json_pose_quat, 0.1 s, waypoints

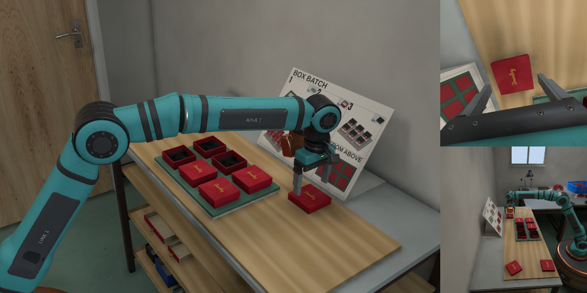R 935 -80 73, 0 0 -100, -97 -24 0, 98. Camera 348 -932 780, 30 81 -50, 94 -34 0
{"arm": {"position": [0.935, -0.080, 0.073], "rotation": [0.001, 0.787, -0.618, -0.001], "gripper": 0.098}}

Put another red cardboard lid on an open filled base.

{"arm": {"position": [0.935, -0.080, 0.039], "rotation": [0.001, 0.785, -0.619, -0.001]}}
